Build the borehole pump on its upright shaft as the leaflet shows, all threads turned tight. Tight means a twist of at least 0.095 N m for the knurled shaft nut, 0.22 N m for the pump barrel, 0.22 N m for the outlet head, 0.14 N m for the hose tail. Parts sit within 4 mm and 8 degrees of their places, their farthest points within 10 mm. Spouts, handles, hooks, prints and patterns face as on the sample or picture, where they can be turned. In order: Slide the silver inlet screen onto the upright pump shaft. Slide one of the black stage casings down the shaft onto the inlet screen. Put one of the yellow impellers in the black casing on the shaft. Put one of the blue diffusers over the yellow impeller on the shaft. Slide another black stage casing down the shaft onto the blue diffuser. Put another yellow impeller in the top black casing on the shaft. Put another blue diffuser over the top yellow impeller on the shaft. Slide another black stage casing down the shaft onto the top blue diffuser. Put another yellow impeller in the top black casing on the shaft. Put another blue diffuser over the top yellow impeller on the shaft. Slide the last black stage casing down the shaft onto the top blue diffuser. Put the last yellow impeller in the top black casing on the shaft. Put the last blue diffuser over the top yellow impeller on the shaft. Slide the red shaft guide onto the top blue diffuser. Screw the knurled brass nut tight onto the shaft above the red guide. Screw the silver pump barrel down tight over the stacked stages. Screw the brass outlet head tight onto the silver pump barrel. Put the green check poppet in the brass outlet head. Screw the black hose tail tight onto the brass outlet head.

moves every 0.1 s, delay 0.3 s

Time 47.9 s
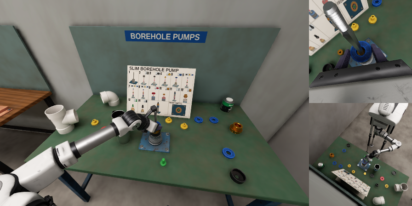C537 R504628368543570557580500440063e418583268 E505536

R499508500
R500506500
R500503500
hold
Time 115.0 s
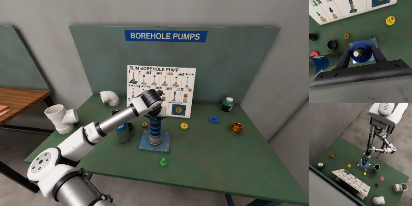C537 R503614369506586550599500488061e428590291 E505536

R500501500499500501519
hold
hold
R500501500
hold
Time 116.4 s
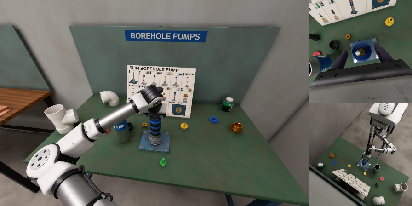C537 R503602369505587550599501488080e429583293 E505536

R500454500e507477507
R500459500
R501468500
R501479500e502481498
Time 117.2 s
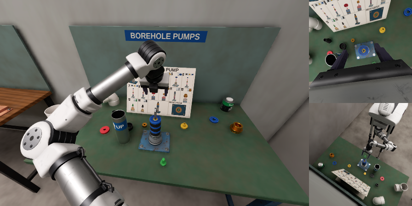C537 R503572369505587550599501488080e433563297 E505536

hold
B501497500
B504490501
B508483502
B511476503
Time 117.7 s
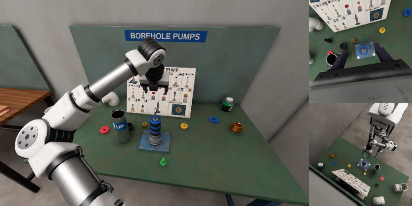C537 R503572369505587550599501488080e433563297 E505536

B513470504
B515466504
B517463505
B518461505
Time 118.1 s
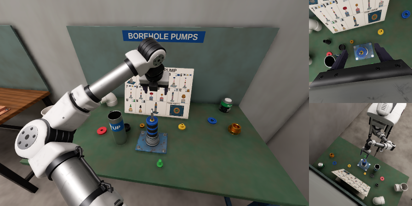C537 R503572369505587550599501488080e433563297 E505536

B518460505
B517461504
B517463504
B515466504
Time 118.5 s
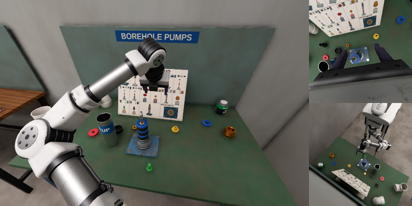C537 R503572369505587550599501488080e435563297 E505536

B513471504
B511476503
B508482502
B505489501
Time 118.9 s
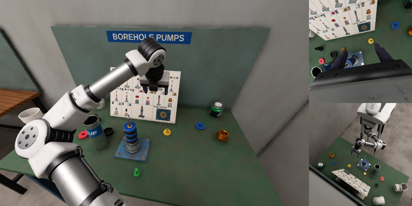C537 R503572369505587549599501488080e434563297 E505536

hold
hold
hold
hold
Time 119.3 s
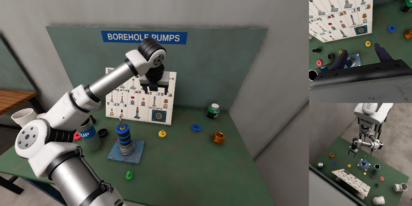C537 R503572369505587549599501488080e433563297 E505536

hold
hold
hold
R497501501500498500503
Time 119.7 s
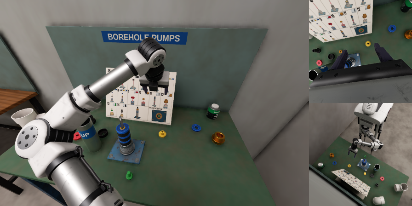C537 R503572369505587550599501488080e433563297 E505536

R493502502500495499500
R485507503500491499500
R477512504500488500500
R469517506500485500500
R465520507500483500500
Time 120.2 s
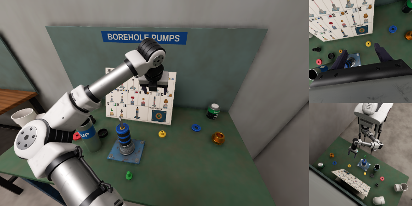C537 R501572370503587550600500493083e432563295 E505536

R463520507500481500500
R463520506500481500500
R463521506500481500500
R463521506500481500500e493493485
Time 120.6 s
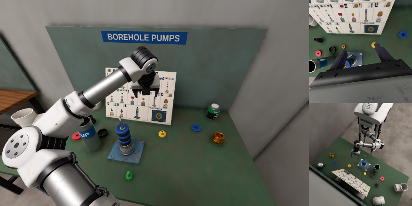C537 R487580372492587549599500517083e428566290 E505536

R464522506500481501500e494491486
R465523506500481501500
R467525506500481500500
R467526505500481500500
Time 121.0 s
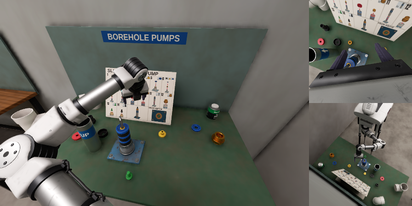C537 R469591375476587544588500548083e425565284 E505536

R468527504500482500500
R470529504500482500500
R471530504500481500500
R472530504501481500500
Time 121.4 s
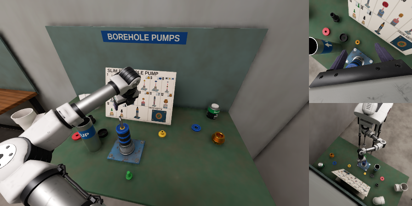C537 R455602377465587535571500570083e424569283 E505536

R472530504501481501500
R471530503500481501500
R472530503500481500500
R472530504500482500500
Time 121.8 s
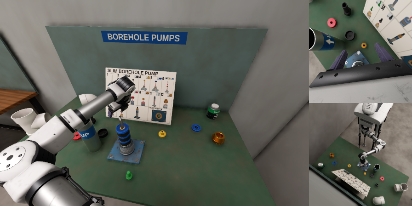C537 R442615378456587524548500588083e424574285 E505536

R472531503500482500500
R471533502500481500500
R470536501500482500500
R470539500500483500500
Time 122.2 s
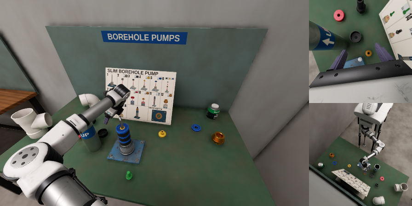C537 R431627379452587513525500597083e426580288 E505536

R472537499501486500500
R477532499501490500500
R485522499500493501500
R492513499500496501500
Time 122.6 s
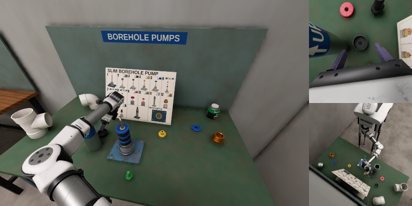C537 R418643379450587499499500600083e428588292 E505536

R496506499
hold
R499500500
hold
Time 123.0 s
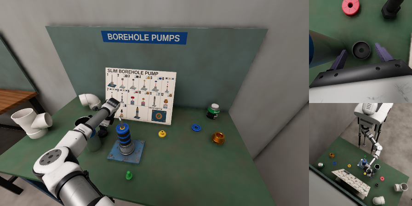C537 R412652378450586495490500599083e429592292 E505536

hold
hold
hold
R500505500
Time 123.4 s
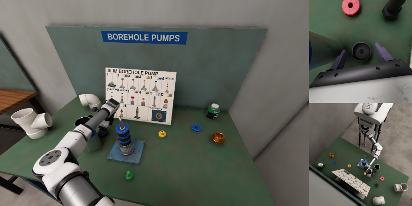C537 R412652378450586495490500599083e429592292 E505536

R499511500
R499514500
R500513500
R500508500500500499500
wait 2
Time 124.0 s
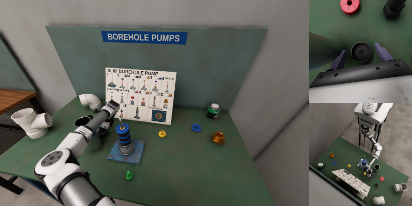C537 R412656378450586495490500599083e429594292 E505536

R501500500500500500471
hold
R500500500
hold
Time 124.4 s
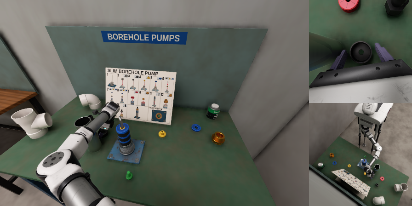C537 R412657378451587495490500599083e429595293 E505536

hold
hold
R500499500500500500492
hold
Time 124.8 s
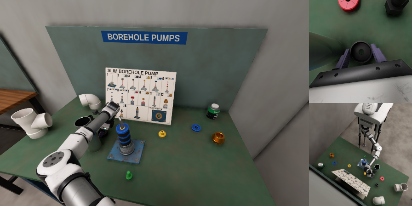C537 R412657378451587495490500599062e429595292 E505536

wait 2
R503496500
R508489500
R514479501
R519471501
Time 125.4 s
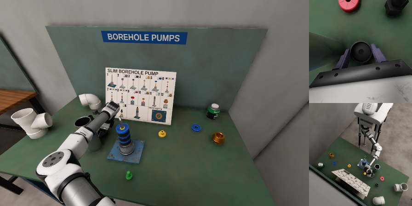C537 R412657378451587495490500599062e429594292 E505536

R523463499500502500500
R524459496500505500500
R521457491500509500500e493475492
R519456487499511500500e491465486
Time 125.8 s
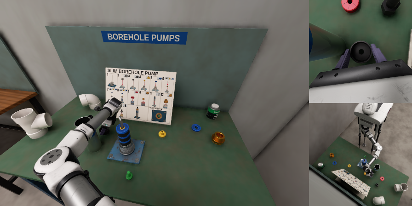C537 R419647379450587495490500600062e429589293 E505536

R518456485499512500500e492454483
R518457484500513500500e493458481
R518457484500513500500e495460479
R518457485499513499500e498460480
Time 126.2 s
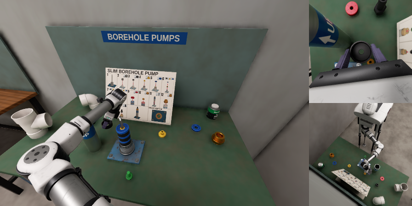C537 R428628375450586502504500600062e426574288 E505536

R518456485499513499500e499466480
R518456485500513500500
R518457485500513500500
R519458484499513500500
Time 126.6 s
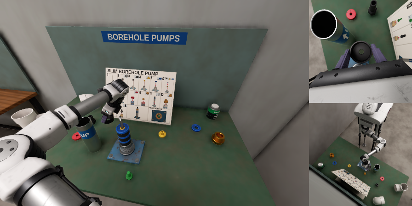C537 R437607367452587513526500597062e425558279 E505536

R524463481499513500500
R529471479500512500500
R530484480500510500500
R528495481500507500500
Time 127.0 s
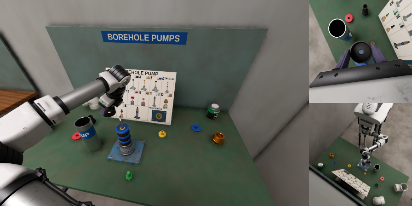C537 R444591361455587521542500591062e425549271 E505536

R521501487500504500500
R513503492500502500500
R506503496499501499500
R502502499
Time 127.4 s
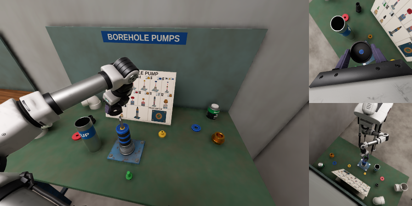C537 R458585352458586528555500584062e425547268 E505536

R501502500
R501503500
R500503500
hold
